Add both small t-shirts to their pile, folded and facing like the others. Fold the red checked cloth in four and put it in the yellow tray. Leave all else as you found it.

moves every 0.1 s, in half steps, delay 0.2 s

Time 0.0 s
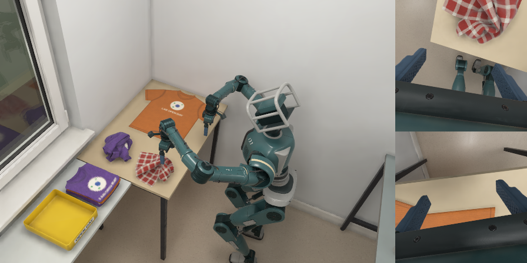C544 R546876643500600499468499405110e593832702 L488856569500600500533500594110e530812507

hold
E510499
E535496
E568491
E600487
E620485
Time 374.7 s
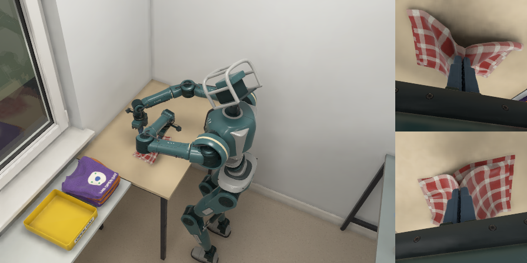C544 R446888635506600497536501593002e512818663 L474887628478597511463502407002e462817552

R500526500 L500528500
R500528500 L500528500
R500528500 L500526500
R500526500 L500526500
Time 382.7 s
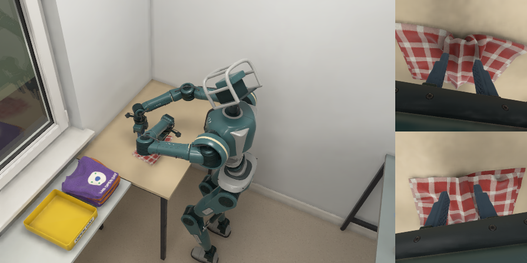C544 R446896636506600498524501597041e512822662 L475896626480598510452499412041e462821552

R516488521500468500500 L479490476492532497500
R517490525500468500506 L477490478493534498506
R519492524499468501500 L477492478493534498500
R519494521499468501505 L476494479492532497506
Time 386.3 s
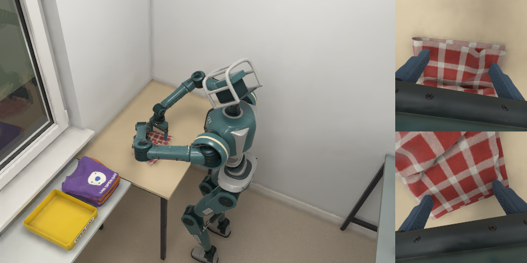C544 R470906651497600502416497555100e528821691 L452906611502600498423503563099e461822543

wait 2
R500502497
R500504497 L497500500
R500506497 L499502501
R500506497 L499502501
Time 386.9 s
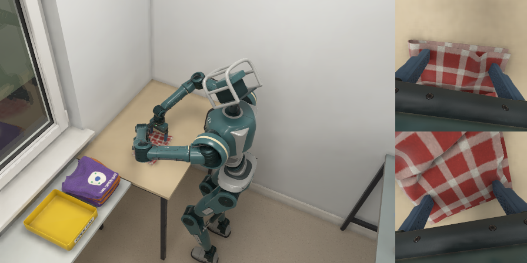C544 R470908651497600502416497555100e528823690 L452908611503600498422504563099e461824543

R501506501 L497502497
R503506506 L496502493499492499500
R505506512503500503500 L493504490499490499500
R505506514 L494504487499490499500
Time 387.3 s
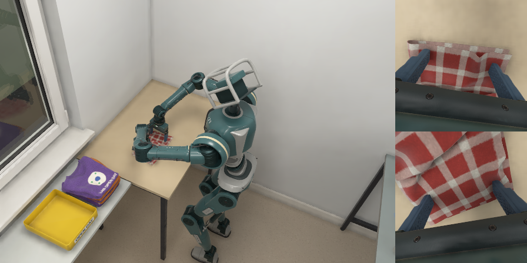C544 R470908651497600502416497554099e528823690 L452908611503600498422503563099e461824543

R506506516501502501500 L495504486499492499500
R506506516 L495504486499494499500
R505506514503504500500 L495504486497494497500
R505504514 L497504484497492497500
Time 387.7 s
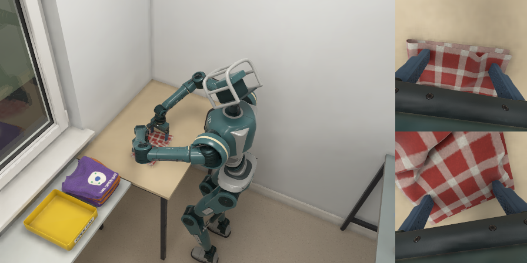C544 R471908653497600502416496555099e530823692 L451908609503600498419503558099e461824541

R505504517 L497504484499492499500
R505506517501502501500 L497504484499494499500
R503506516501504501500 L495504486499494499500
R505506514 L495504486499494499500
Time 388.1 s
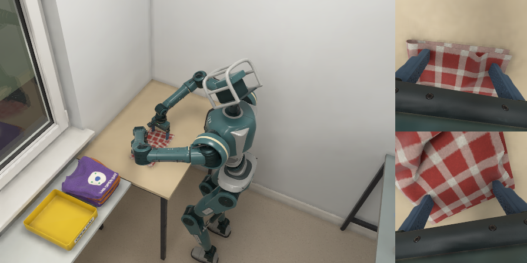C544 R472908656497600502417496556100e531822693 L450908606503600498416504554099e461824539

R505506514501504501500 L495504486497494500500
R505504517 L497504484497494500500
R505506517 L497504484499492499500
R505506514503502500500 L495504486499492499500
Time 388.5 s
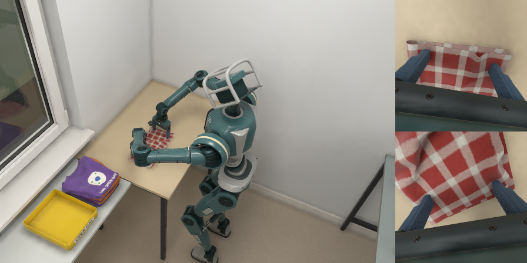C544 R473908659496600502419496558100e533822695 L449908603503600498414504551099e461824536

R505506512503504500500 L498504489
hold
L500504497
hold
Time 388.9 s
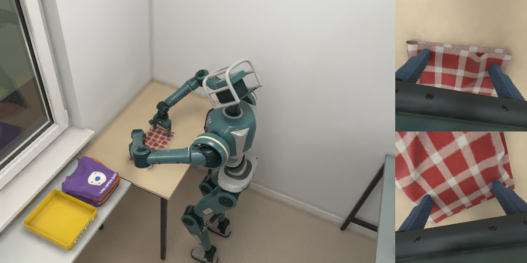C544 R474908661497600502419496559099e534822697 L448908601503600498412503548099e461823534

hold
R497486503 L503484497
R493468504501500501497 L504466499499498499497
R489462502501504501500 L507462502500494500500
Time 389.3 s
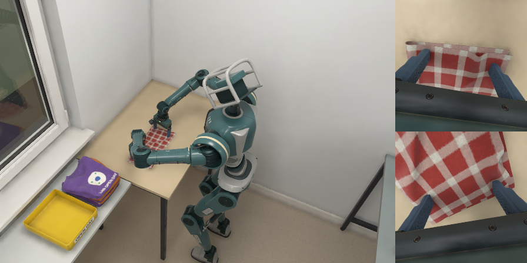C544 R474908661497600502420496559099e535822697 L448908600503600498412504548099e461823534

R489468499500510500496 L510468502501490501500
R485474498500520497500 L513474502504480504500
R480480499499528496497 L515480502505472506496
R475484499499532496500 L518484502507468507500
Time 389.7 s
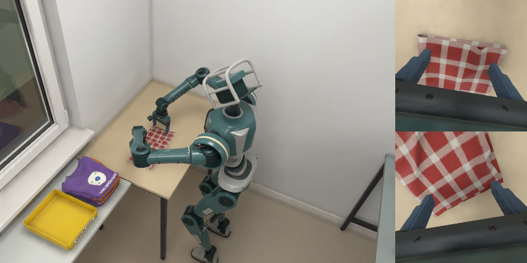C544 R473902662496600503422496562095e535819697 L449901600503600498410503544096e460820532

R472484499499534499497 L521484505507468507496
R469484496499532499500 L525484507507468507500
R468486497500532497497 L525486507507468507497
R468488494500532497500 L526488508507468507500
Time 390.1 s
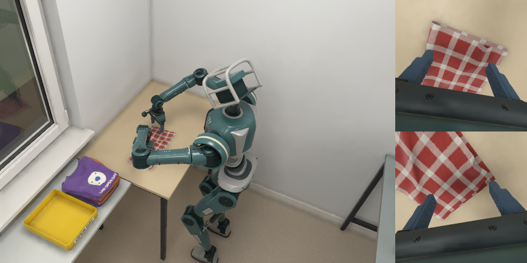C544 R467897661500600502440498580089e531818694 L454897601496600504402496520088e461817528

R466488493499532499496 L526488508508468509497
R468490491497532497500 L526490511508468509500
R471492489497532497497 L526492511507468507497
R475494487500532497500 L526494514507468507500
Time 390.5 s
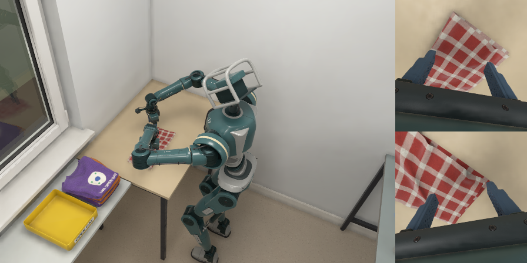C544 R460894660503600501461501592082e526818688 L459894603489599508401489495082e461816527

R477496486500532497497 L522494515507468507497
R481496485499530499500 L519498515508468506500e499500523
R485498481499528499500 L518500516508468503497
R488500481501524499500 L517500519507468502500
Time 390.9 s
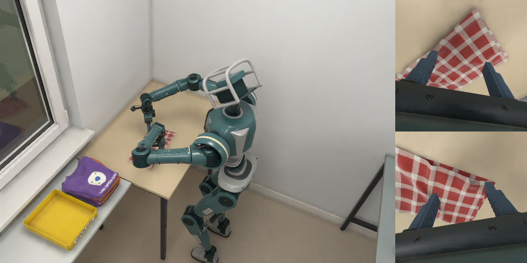C544 R454893657506600498485502599076e521819681 L465893606481598509406485471076e460817529

R488500478501520499495 L516500521507466499500
R490502477501520499500 L516502523509466498500
R489502475500520500500 L516504523509468498495
R489504475500520500500 L517504525509468498500
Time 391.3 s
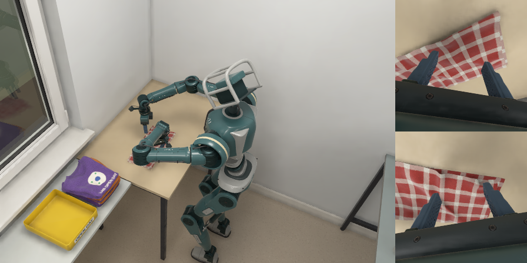C544 R452893653507600498500502600071e518820677 L468893610478597510414486450073e460818534

R489504475501520499495 L516504526509468498500
R489506473501520499500 L515506529507468499500
R489508470503520500497 L517506531507468499495
R489508470501520501500 L518506532509468498500
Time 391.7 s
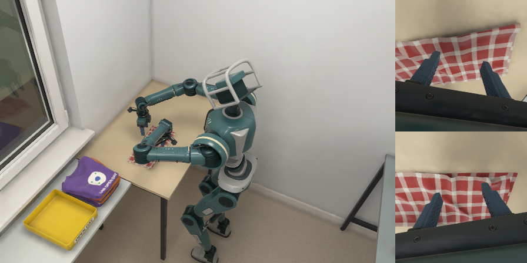C544 R449894647507600497518501598066e516821671 L472894616477597511431492428068e461822539

R489508470500520500500 L517508531509468498500
R489510470501520499500 L517510533509468498500
R490510471501518499500 L515510532507468499500
R494506481 L510508520504480499500
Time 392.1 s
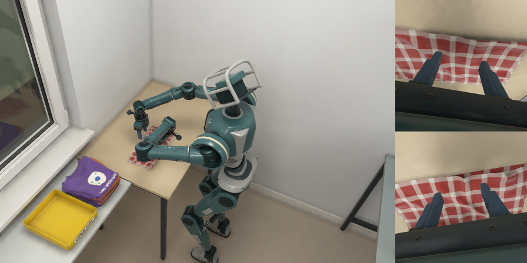C544 R447896640507600497533501594063e513823665 L476895623476597511451498413063e462826547

R497502494500504500497 L504502507501494499497
hold
hold
hold
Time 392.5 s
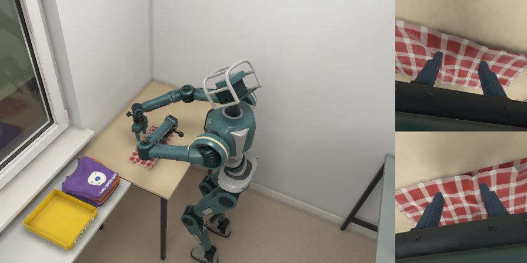C544 R446897637508600497539500592060e512824660 L477896626476597510462501408060e463829551

hold
R501514499 L499516501
R503530497500500503500 L496530504
R504538496 L496538504499502499500e504512504
R506536497 L496536504
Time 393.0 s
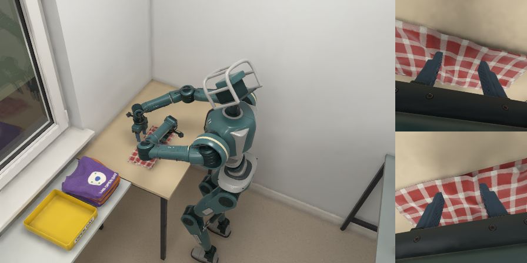C544 R446899637507600497539500592060e512825660 L477899627476597511462501408060e463830551

R506534495500498500500 L497534506
R504532496 L497532506501500499500
R503520497 L497520503
R500506500501500501500
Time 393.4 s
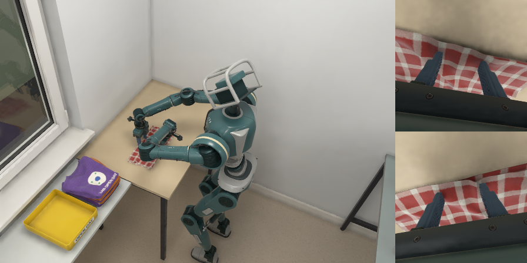C544 R447907636507600497539500592060e513829659 L476906628477597510461500408060e465833553

R500500500
L503500500
hold
R500502500 L500502500
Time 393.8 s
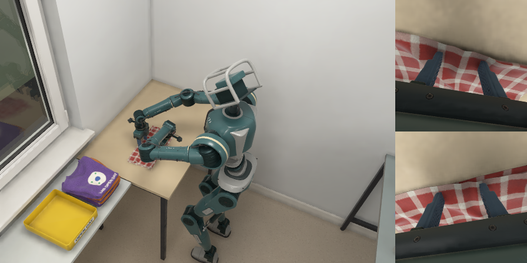C544 R447908636506600498539500592060e513830659 L476908628478597511461501408060e465834553

R500504500 L499504501
R501508499 L499506501
R501510499 L499508501
R501512499 L499510501
hold
